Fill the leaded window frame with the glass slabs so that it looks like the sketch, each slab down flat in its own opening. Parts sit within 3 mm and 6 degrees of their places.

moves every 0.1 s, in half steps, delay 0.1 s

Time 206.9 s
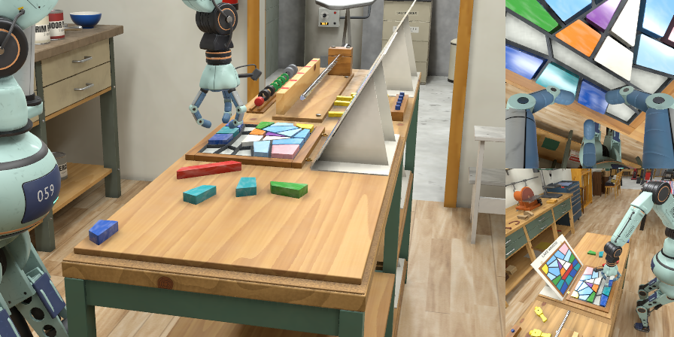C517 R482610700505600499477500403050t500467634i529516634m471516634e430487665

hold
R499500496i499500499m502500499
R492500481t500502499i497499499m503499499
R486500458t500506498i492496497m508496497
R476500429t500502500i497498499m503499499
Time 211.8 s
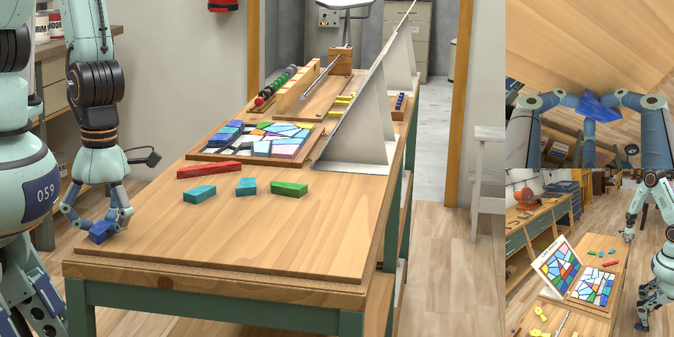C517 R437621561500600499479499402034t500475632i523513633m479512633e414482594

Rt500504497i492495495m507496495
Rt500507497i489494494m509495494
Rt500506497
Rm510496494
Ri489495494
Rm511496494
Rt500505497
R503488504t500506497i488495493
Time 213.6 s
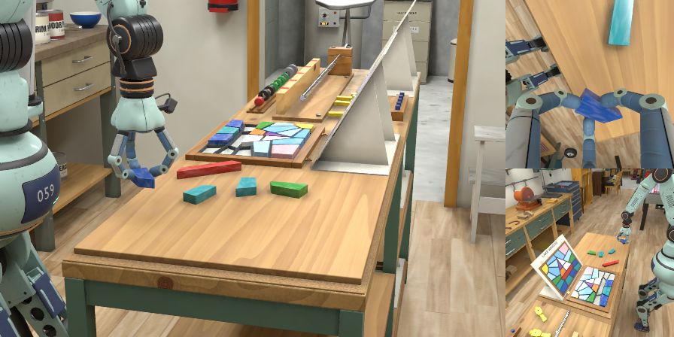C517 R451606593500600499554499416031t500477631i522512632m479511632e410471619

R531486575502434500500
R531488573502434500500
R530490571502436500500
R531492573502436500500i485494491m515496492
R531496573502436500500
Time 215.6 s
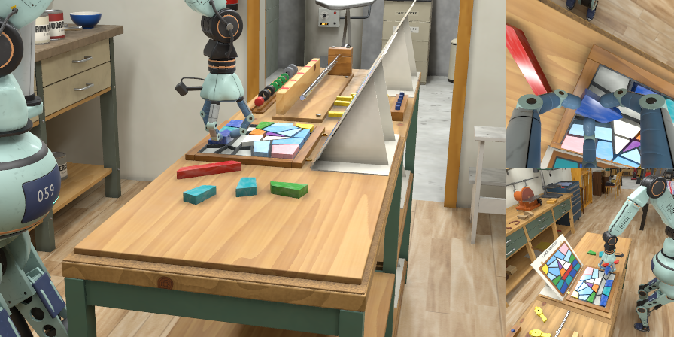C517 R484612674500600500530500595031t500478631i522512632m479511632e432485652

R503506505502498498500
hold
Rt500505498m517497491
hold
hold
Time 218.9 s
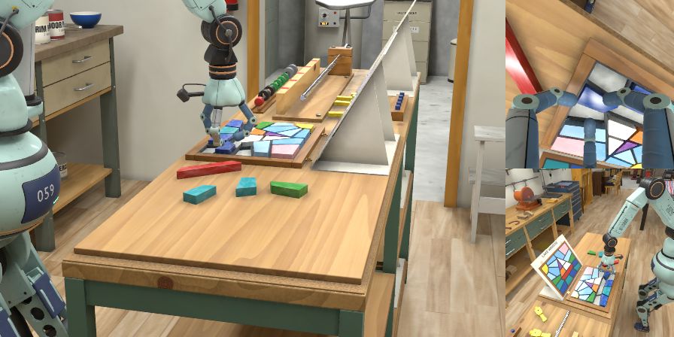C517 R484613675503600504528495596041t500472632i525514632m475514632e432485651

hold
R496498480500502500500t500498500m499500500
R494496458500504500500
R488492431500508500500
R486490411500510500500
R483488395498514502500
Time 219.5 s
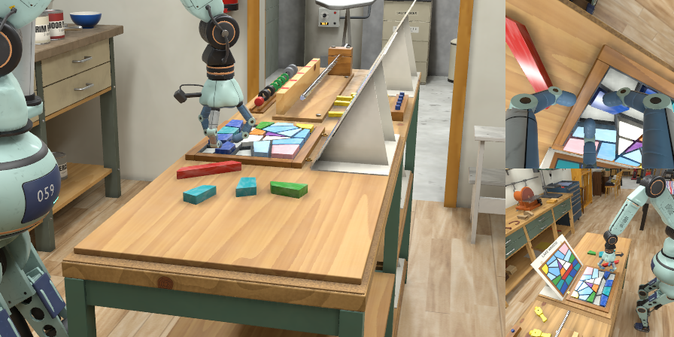C517 R483612664503600504532495595042t500470632i525514632m475514632e430481644

R480488388496516503500
R479488386496516503500
R481488385496518503500
R481492385495518503500
R482494387495516503500
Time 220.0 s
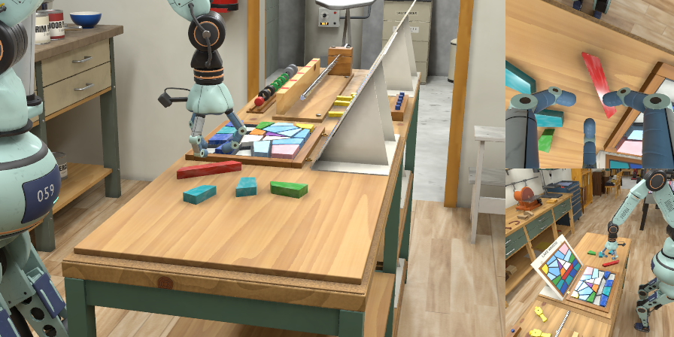C517 R478609633502600502546497589043t500470632i525514632m474514632e425477631

R482498389496516501500
R484502397496514501500
R486512417496510501500
R490522439498508500500
R495522464
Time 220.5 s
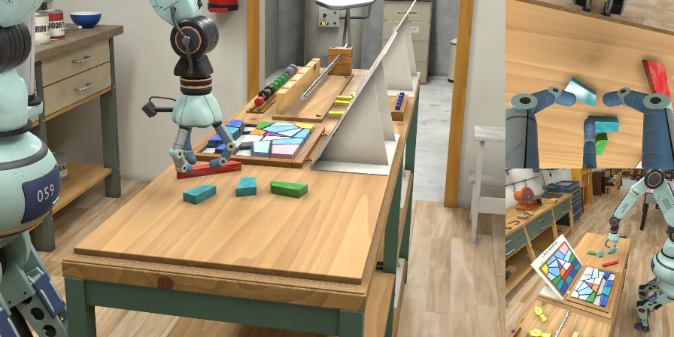C517 R473610607501600500557499582043t500470632i525514632m474514632e424479620

R499518486498502500500
R500510498
R500504500
hold
hold
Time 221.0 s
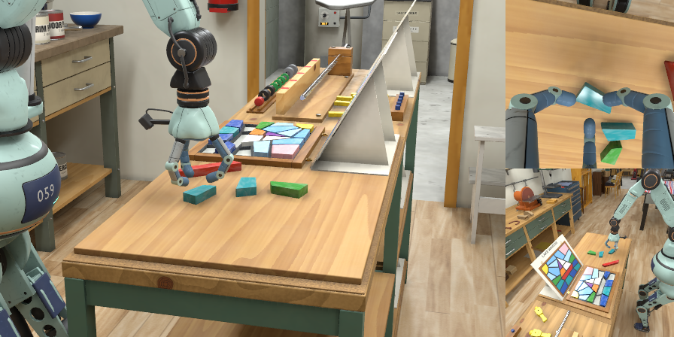C517 R473614603501600499558500582043t500470632i525514632m474514632e426480619

hold
R500512500
R500524498
R502528498
R500526500
R500518502
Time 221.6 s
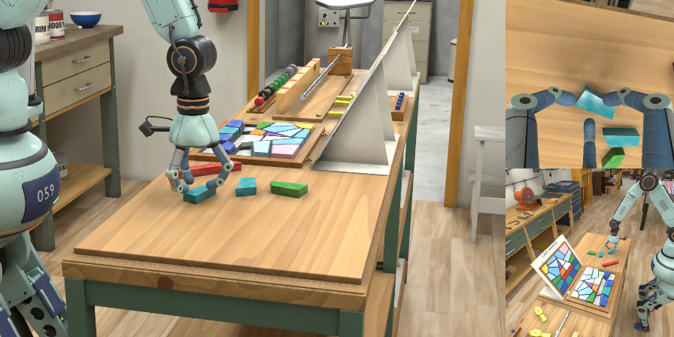C517 R473618603501600499558500582043t500470632i525514632m474514632e430483618

R500510500
hold
hold
hold
Rt500506500i496498500m504498500
hold
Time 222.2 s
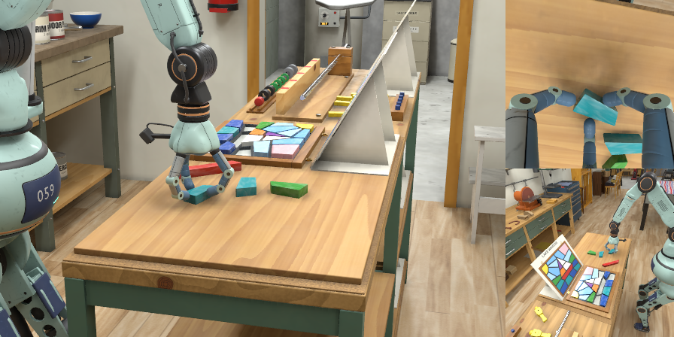C517 R473620603501600499558500582041t500471632i525514633m475514632e430484617

Ri496498500m504498500
Rt500503500i499500500m504498500
Rt500498500m504498500
Rt500500499i497498498m502499498
Rt500504497i491495495m507496495
Rm507496495
Rt500506498i490495495m509496495
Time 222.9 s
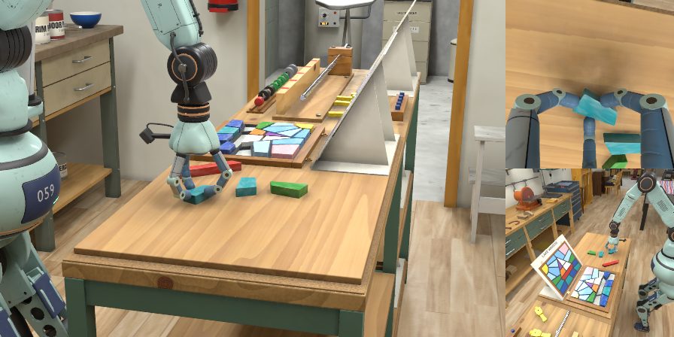C517 R473620603501600499558500582032t500476632i522512632m479511632e430484617

Rt500506498m510496495
Ri489495495
hold
Ri489495494
R501490506500502500500
R503472514
R505456536500512500500
R511450565500532500500i489496494m511496494
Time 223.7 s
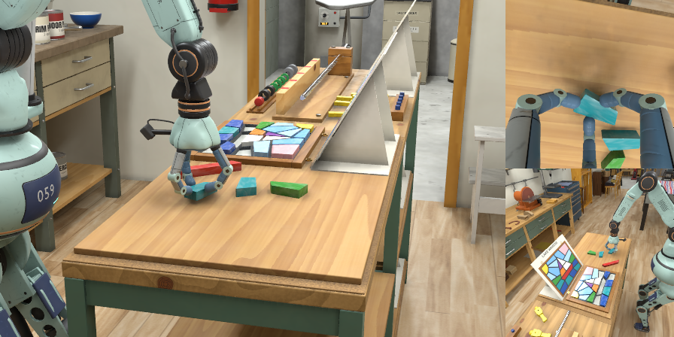C517 R473616605501600499559500580032t500477632i522511632m479511632e427481620

R518454592500548502500t500505497i487495493m512496493
R521466606500558502500t500506497i486494492m514495492
R522474610502562500500t500507496i484494490m515494491
R521478606502562500500
R520478600502562500500
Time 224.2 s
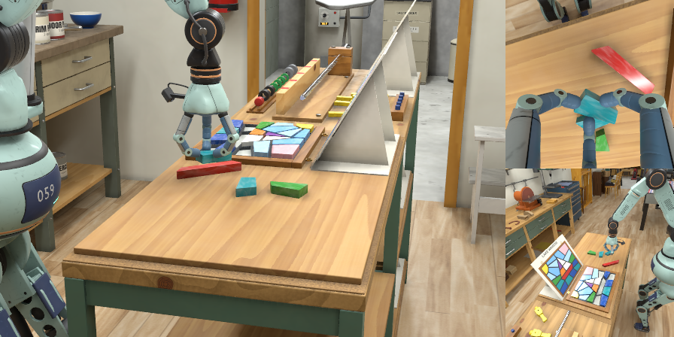C517 R478606632501600499591500542031t500477631i522511632m479511632e424477633

R519478596502564500500
R521482596502564500500
R521488596502564500500
R521494594502564500500
R518498592502562500500
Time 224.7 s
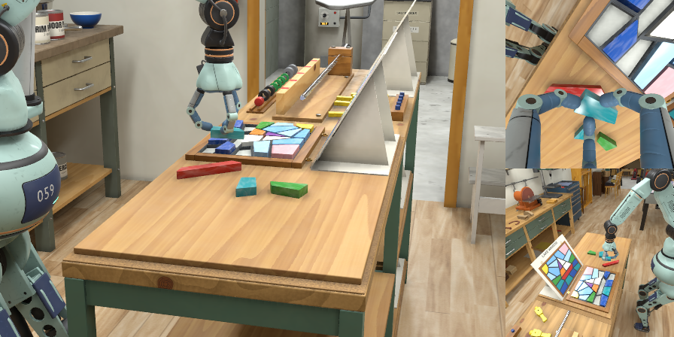C517 R484601658501600499599499484031t500477631i522511632m479511632e425478644

R518502592502564500500
R518506590500564500500i483495490m516495491
R520508590500562500500
R520510592502562500500
R519510594502562498500
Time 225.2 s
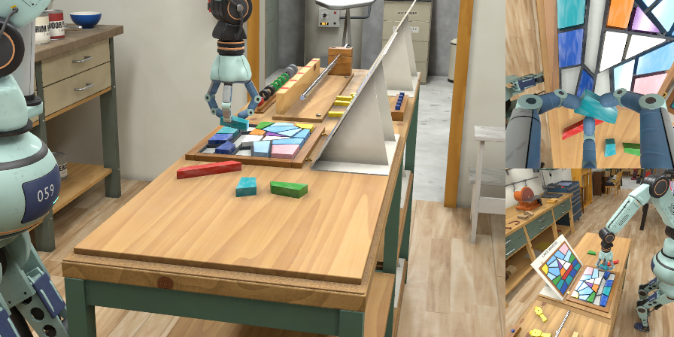C517 R489602683500600499572499431031t500478631i522512633m479511632e431485656

R519512596502562498500
R519514598502564500500
R520516602500564500500t500505498i483495490
R521518604500562498500
R521520606502560498500
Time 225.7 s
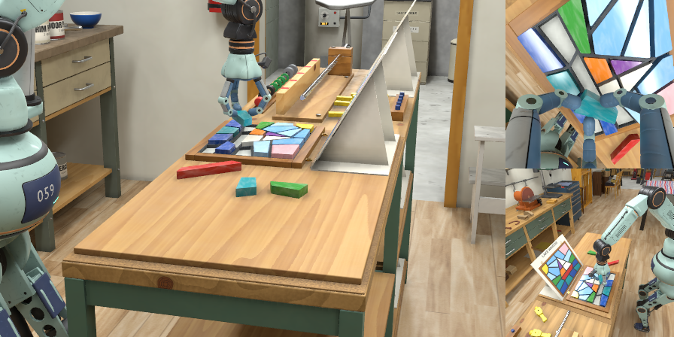C517 R494606710500600499521499402031t500478631i521512633m479511632e436497671

R519520596502550500500m517495490
R516520578502540500500
R513518555502526498500
R506514531502514498500
R503510514
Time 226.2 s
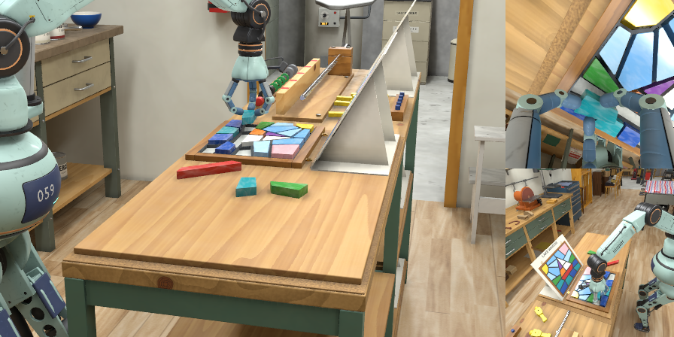C517 R498611732500600500484500401031t500478631i522512633m479511632e439510683

R501506506i482495489m517496490
hold
Rt500504498
Ri483496490m516496491
hold
Ri482495489m517496490
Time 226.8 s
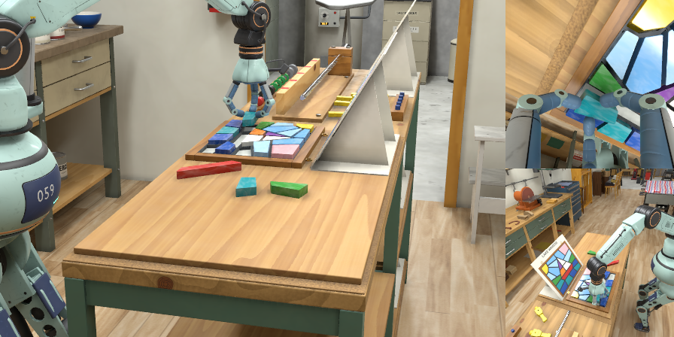C517 R499612733501600501482501402031t500478631i522512633m479511632e440511683

hold
hold
R500502500496500501500i482496489
R502506502491500504500m517497490
R503510504487502505500
R501512504491502504500t500503498
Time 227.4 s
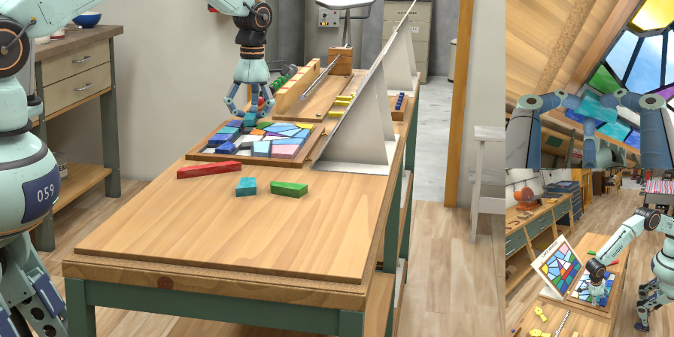C517 R499614733499600495482495402031t500478631i522512632m479511632e440515685

R500512502
R500510500
R500510498t500503499
R500510500
hold
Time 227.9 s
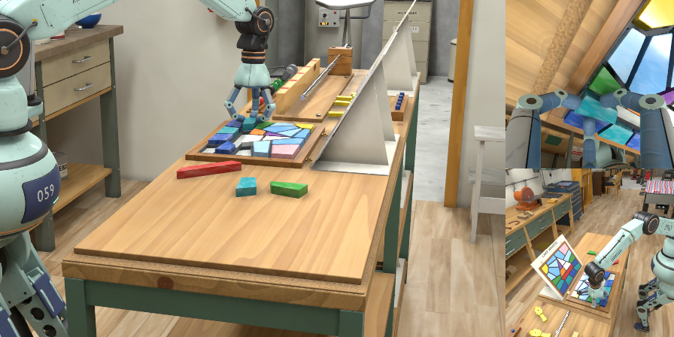C517 R499616733498600493482493402031t500478631i521512632m479511632e441518686

Rm518497490
hold
Ri483495490m516496491
Rt500501499i491498496m508498496
R500498500t500499500i500500501m500500501
Rt500498500i502501500m498501500
R500496500t500496500i504502500m496502500
R500492500t500496501i503502500m497502500
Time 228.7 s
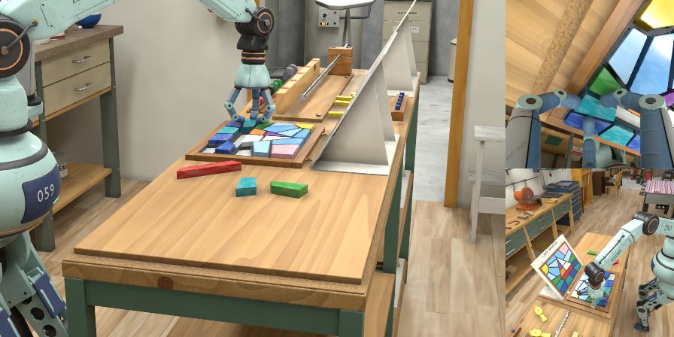C517 R499616733498600493482493402033t500477631i522512633m478512633e441517686

R500486500t500496501m498502500
R500482500
R500478500
R500480500t500499500
R500488500
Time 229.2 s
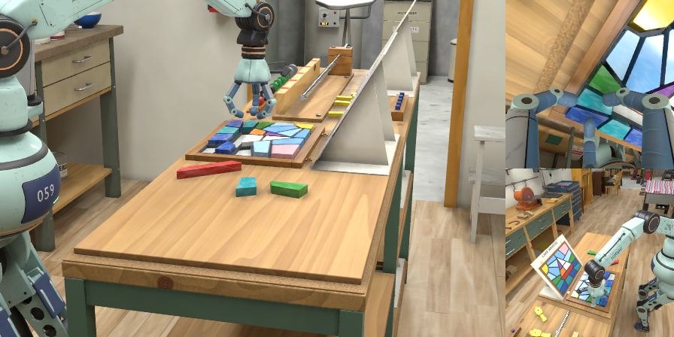C517 R499612733498600493482493402040t500472632i524514633m475514633e440515686

R500494500
R500498500
hold
hold
R499500496t500499500i501501500m500501500
R500500478500502500500t500495502i506503503m495504503
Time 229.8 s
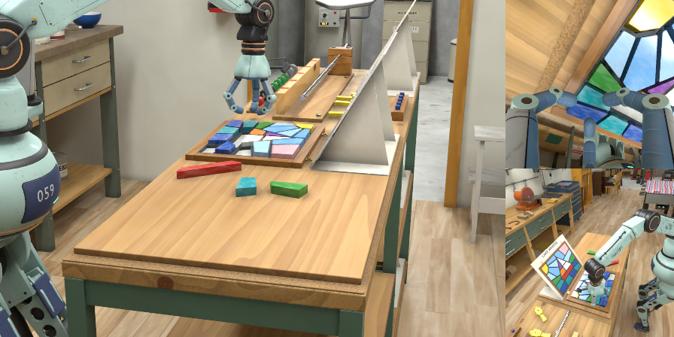C517 R499611733498600493482493402041t500472632i524514633m475514633e440514685

R500500457500506500500
R499498445500510498500t500496502
R500500437500512498500m498501501
R500500416500516500500
R497500394500522500500
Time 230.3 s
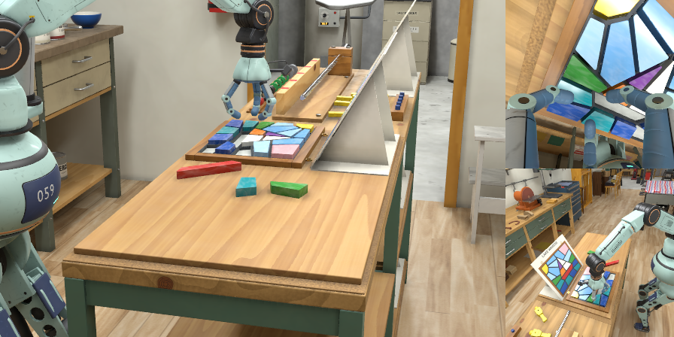C517 R499611719498600493474493404052t500466635i530517636m470517636e440505676

R497500380502526498500
R497500374502528498500
R497500372502530498500t500499501
R497500372502530498500
R497500374502530498500
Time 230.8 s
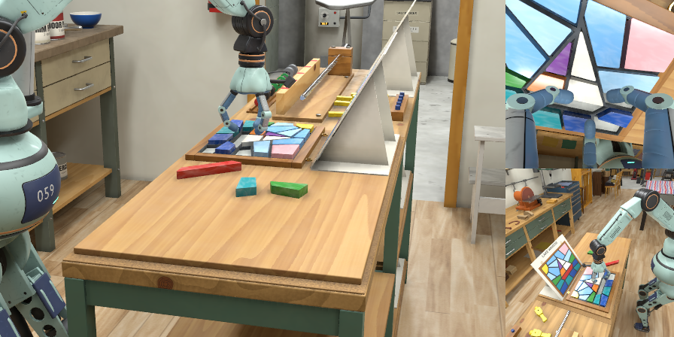C517 R498611686499600496449496414053t500466635i530517636m470517636e439493657

R497500374502532498500
R497500370502532500500
R497500372502530500500
R499500374500530498500
R499502372500528498500
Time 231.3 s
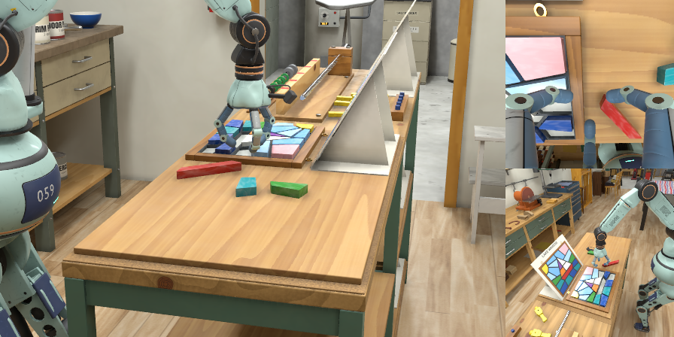C517 R497611651500600499426500432053t500465636i530517636m470517636e437488639

R498502376500526500500
R497502382500524500500
R499504400500518500500
R499504421498514500500
R500504449498508500500
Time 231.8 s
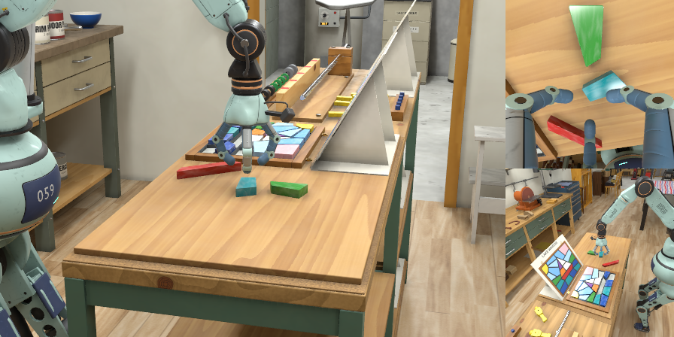C517 R497612620500600501413501450053t500465636i530517636m470517636e437488625

R498504472498504500500
R499504486
hold
hold
R500500500
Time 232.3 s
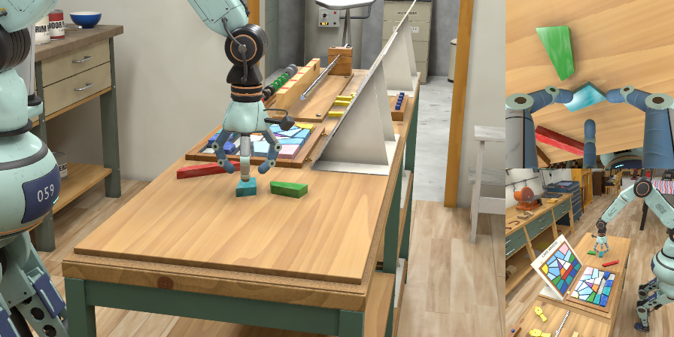C517 R497613614500600500412500452053t500465636i530517636m470517636e437489624

hold
hold
R500512500500502498500
R500526500
R500530500
R500528500502500500500
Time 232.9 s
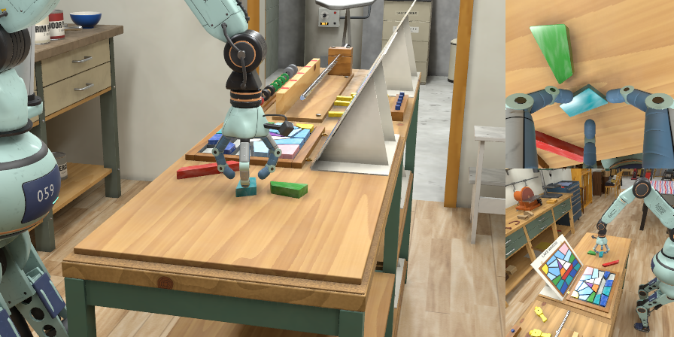C517 R497617614501600499412500453053t500465636i530517636m470517636e439491623

R500520500
R500510500
hold
hold
Rt500506497i496498497m504497497
hold
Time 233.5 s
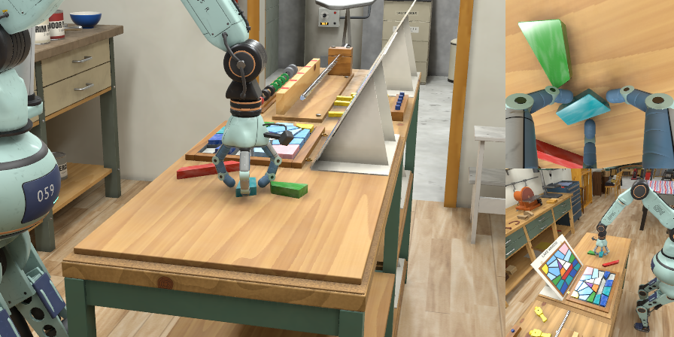C517 R497620614501600500412501453053t500465636i530517636m470517636e441493623

Ri496498497
Rt500499500i497498499m503499499
Rt500495502i495497500m505497500
hold
Ri495498500m505497500
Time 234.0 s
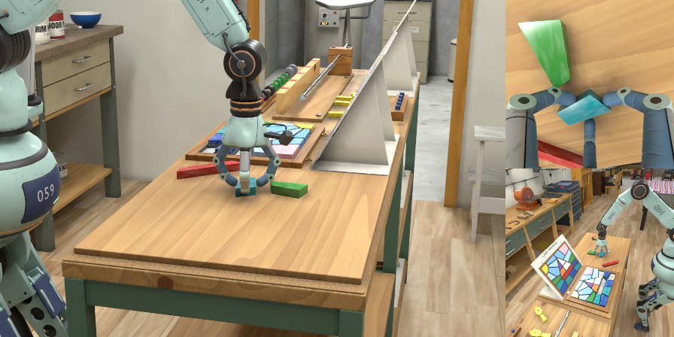C517 R497620614501600500412501453042t500467634i524513633m476514633e441493623

Ri498499499m500500499
Rt500505497i496498497m504498497
Rt500509495i491495494m509495494
Rt500513494i486493492m514492492
Ri486493492m515491491
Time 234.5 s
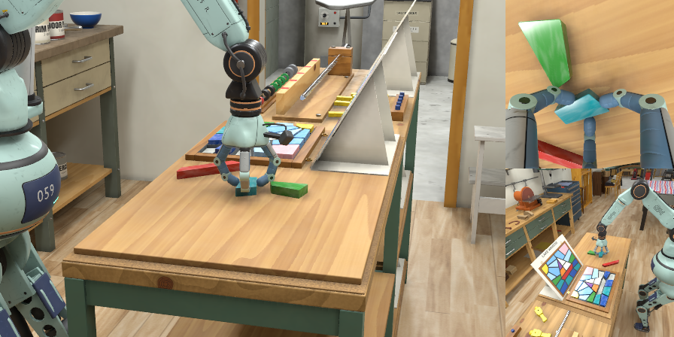C517 R497620614501600500412501453036t500469633i520511631m479512632e441493623

Ri487493492
Rt500511495
Rm515490490
Ri488494493
hold
R497490505498498500500
R494470513498494500500
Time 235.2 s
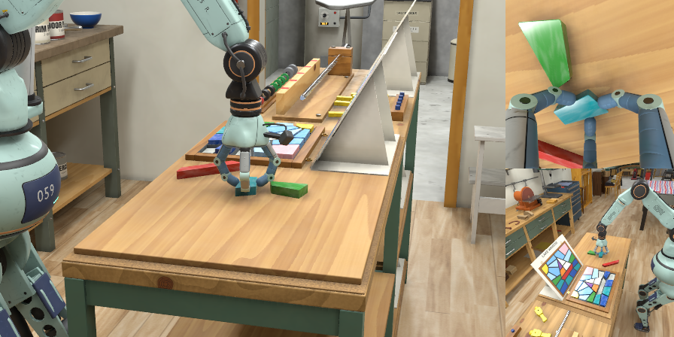C517 R497620614501600500412501453035t500469633i519510631m479513632e440492623

R492456530500478500500
R487456549500454502500
R485466558500438502500t500511494i489496493
R485474560500432500500
R485482558500432500500
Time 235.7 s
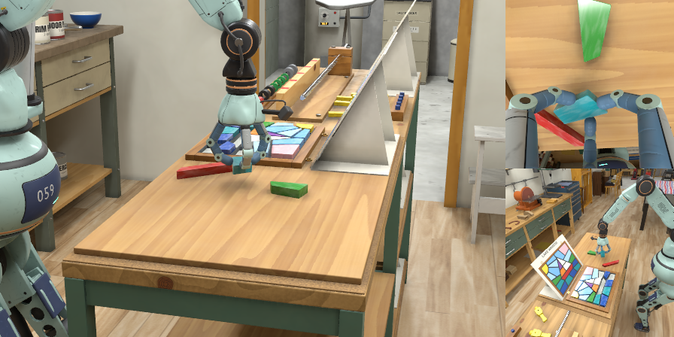C517 R494610625501600499435500424034t500470633i518510631m479513632e434485630

R485486558500430500500m515489489
R485488556502432502500
R485490556502430502500
R486492554502430500500
R486494554500430500500i490497494m514488489
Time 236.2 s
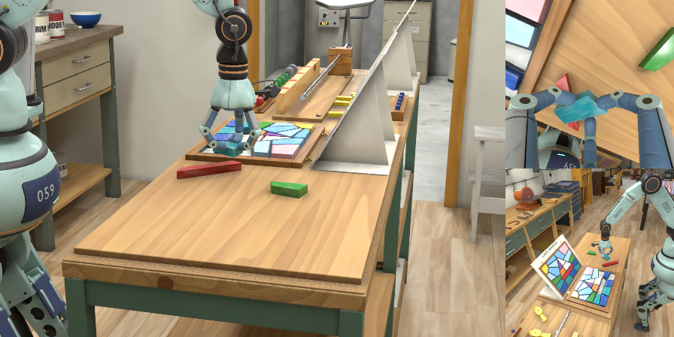C517 R489607641501600500496500400034t500470633i518510631m479513632e430481637

R488494551500432500500
R488494551500432502500
R486496552500432502500
R486496552502430500500
R486496552502430500500
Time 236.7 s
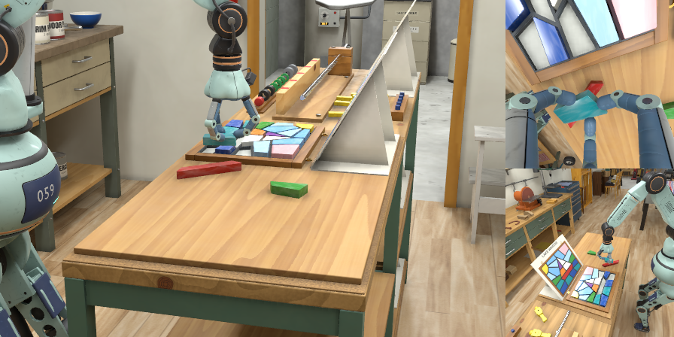C517 R486606655501600499558499419034t500470633i518510631m479513632e428480643

R486496552500432500500
R487498556500432500500
R487500558500430502500
R485504558500430502500
R485508558502432500500
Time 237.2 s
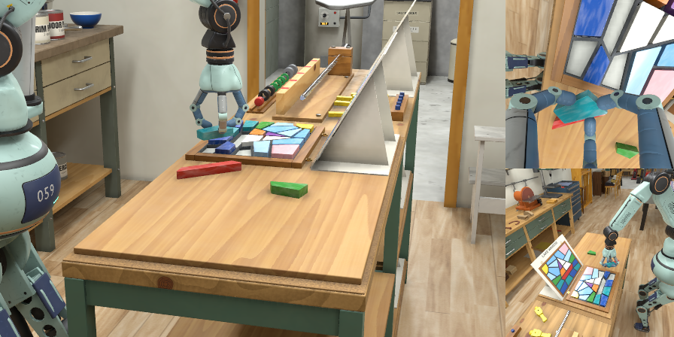C517 R482605670501600499596499472034t500470633i517510631m479513632e427480649

R483516560502434500500i490498495m514487488
R483524558500436500500
R487526547500448500500
R493524526500472502500
R498518511500488502500i492498496
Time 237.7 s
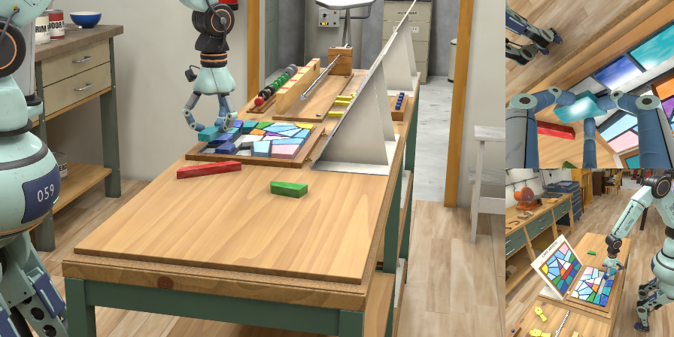C517 R478611685501600500596499526034t500470633i517510631m478513632e429483657

R498508502
R500502500
R500500500
hold
hold
R500502500500498498500
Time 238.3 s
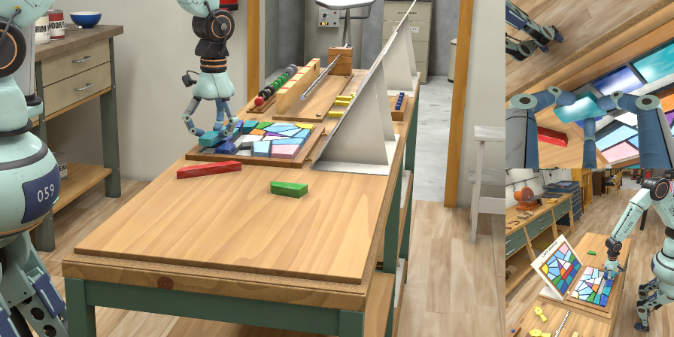C517 R478613685501600500596499529034t500470633i517510631m478513632e430484657

R498506502496496499500i493498497
R499510504494494499500
R501510504493494497500
R500510502496496499500
R498510500
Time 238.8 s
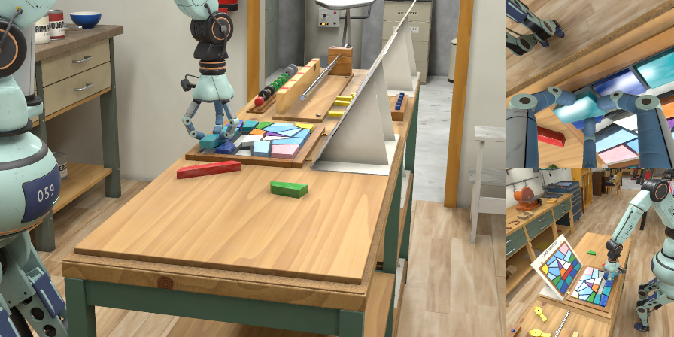C517 R478615686502600496594499533034t500470633i517510631m478513632e431486660

R500510500
R500508500
R500504500
Ri494499497
hold
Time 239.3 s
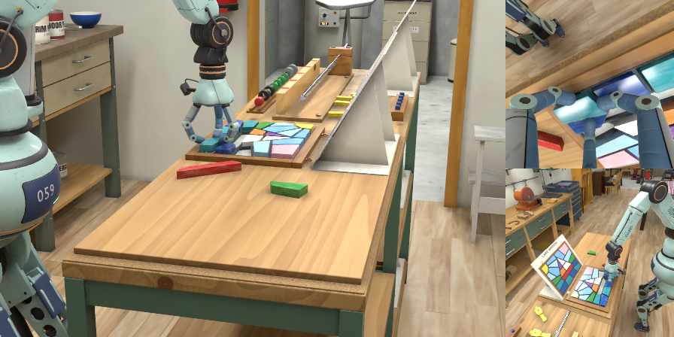C517 R478617686502600496594500533034t500470633i517510631m478513632e432487660

hold
Rt500506497i497499499m509492494
R500496500t500501500i499500500m501499500
R500494500t500498503i502501500m498501500
R500490500t500496505i504502500m496502500
R500486500t500495505i507504500m493504501
R500482500t500499500i510505503m494503502
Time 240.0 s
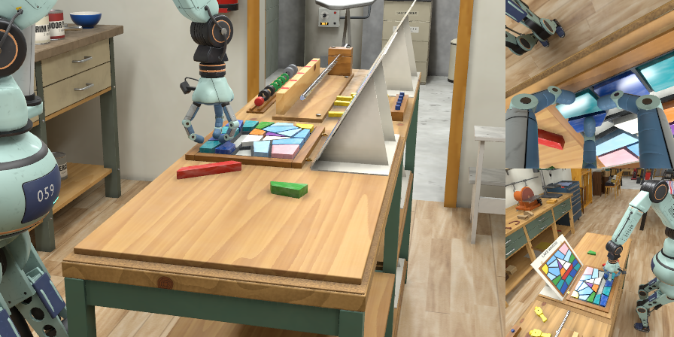C517 R478615686502600496594500533039t500467637i519511631m476514632e431486660

R500480500t500502497
R500480500t500502496i506503502
R500484500
R500490500m500501500
R500496500t500499500
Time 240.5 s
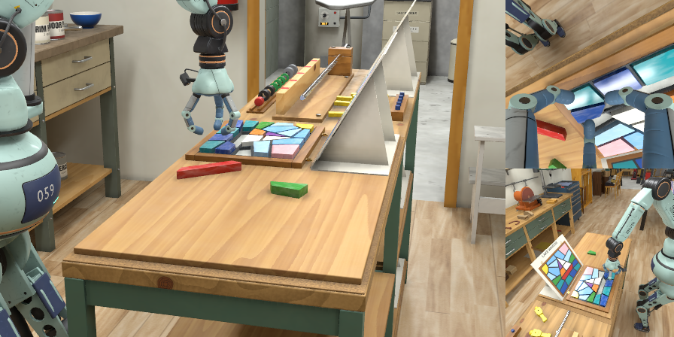C517 R478610686502600496594499533049t500467634i528516634m471516634e428483658

hold
hold
R500500478500518498500
R499500453500538498500
R500498437502554498500
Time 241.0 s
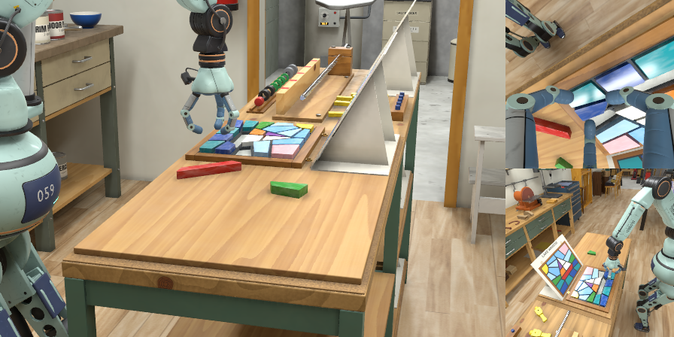C517 R478610681502600495598499520051t500466635i529517634m471517634e428482656

R501498434504564497500
R499500435504566499500
R500500439504566499500
R499500441502566500500
R499500441502566500500
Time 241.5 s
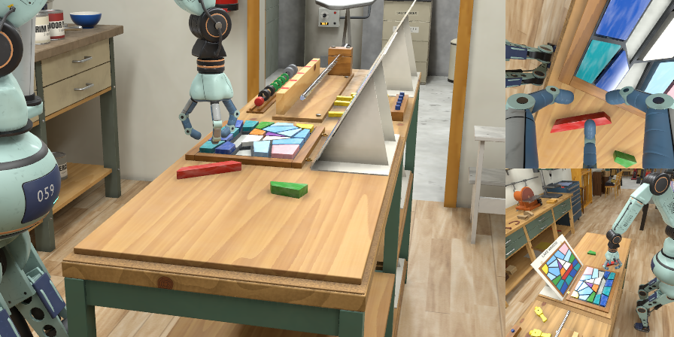C517 R478610664501600498591498460051t500466635i529517634m471517634e427480647

R498500439502568500500
R500500439502564500500
R500504437502562500500
R498510439500556500500
R500514459500538500500
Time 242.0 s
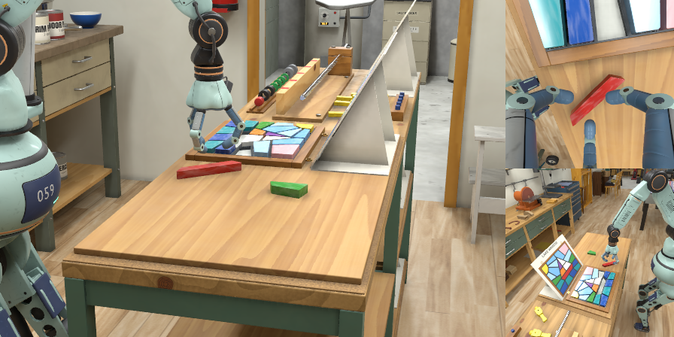C517 R477611647501600500553500415051t500466635i529517634m471517634e427479639

R500516480500522500500
R501512494
R500506498498502500500
hold
R500500500500500500500
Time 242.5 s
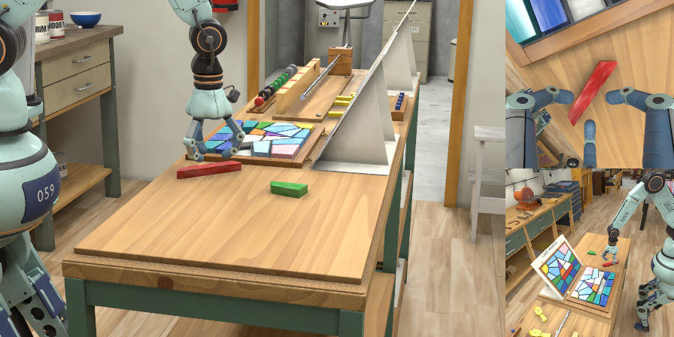C517 R477614644501600500544500410051t500466635i529517634m471517634e429480638

hold
hold
R500512500
R500524500
R500530500
